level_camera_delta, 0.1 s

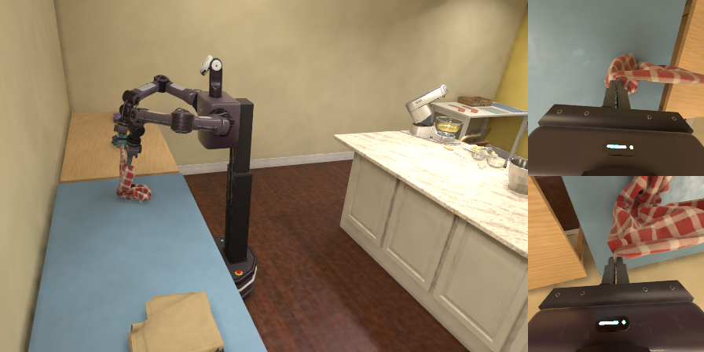R -771 800 1979, -21 94 -28, 37 -19 -91, 2. L -634 796 1742, -28 95 13, -37 -23 90, 2. Base. Camera 1846, 3 42 91, 100 -8 0

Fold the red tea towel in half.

R505472509498500502498 L503476489497498502499
